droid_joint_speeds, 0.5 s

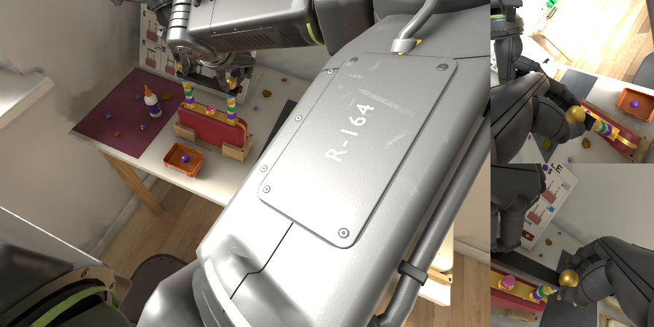R joints 111 17 -120 107 64 -70 109, 529 -31 257, 0 0 -100, 98 -21 0, 17, tips 12 24 104, 20 53 105, 4 53 104, -9 36 47, -18 35 43. L joints 92 32 -99 75 130 -73 -80, 530 90 256, 0 0 -100, 41 91 0, 17, tips 11 -25 104, 20 -55 105, 5 -53 105, -8 -36 47, -18 -35 42. Torso joints 787. Base. Camera 149 -220 644, 47 17 -87, 41 -91 4

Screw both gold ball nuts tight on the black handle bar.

[0.03, 0.34, -0.09, 0.09, -0.06, 0.89, -1.26, 0.70, -0.004, -0.030, 0.006, 0.003, 0.021, 0.004, 0.000, 0.014, 0.004, 0.000, 0.000, 0.000, 0.000, 0.000, 0.000, 0.26, 0.32, -0.35, 0.68, -0.48, 0.98, 1.54, 0.70, -0.002, 0.026, 0.006, 0.002, -0.022, 0.004, 0.000, -0.016, 0.004, 0.000, 0.000, 0.000, 0.000, 0.000, 0.000, 0.003, 0.000, 0.000, 0.000]
